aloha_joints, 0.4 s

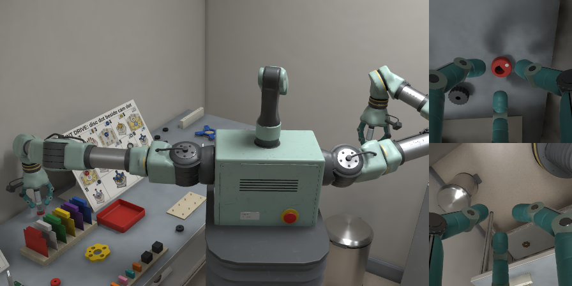R joints 128 78 -103 123 -120 134 88, 332 -391 270, 0 -1 -100, 0 100 -1, 30, tips 0 -23 147, 20 11 146, -20 12 146. L joints 108 86 -133 53 -98 84 24, 291 759 37, -1 0 -100, 10 99 0, 37, tips 0 26 147, 23 -13 147, -23 -14 147. Torso joints 338. Base. Camera -1046 143 1004, 88 0 -47, 0 -100 1
[1.877, 1.499, -2.314, 0.930, -1.708, 1.473, 0.416, 0.26, 0.000, 0.026, 0.147, 0.023, -0.013, 0.147, -0.023, -0.014, 0.147, 2.235, 1.353, -1.799, 2.150, -2.087, 2.335, 1.534, 0.21, 0.000, -0.023, 0.147, 0.020, 0.011, 0.146, -0.020, 0.012, 0.146, 0.338, 0.000, 0.000, 0.000]

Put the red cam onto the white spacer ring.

[1.697, 1.466, -2.259, 0.893, -1.568, 1.358, 0.390, 0.26, 0.000, 0.026, 0.147, 0.023, -0.013, 0.147, -0.023, -0.013, 0.146, 2.233, 1.351, -1.797, 2.151, -2.087, 2.336, 1.537, 0.21, 0.000, -0.023, 0.146, 0.020, 0.011, 0.146, -0.020, 0.012, 0.146, 0.338, 0.000, 0.000, 0.000]
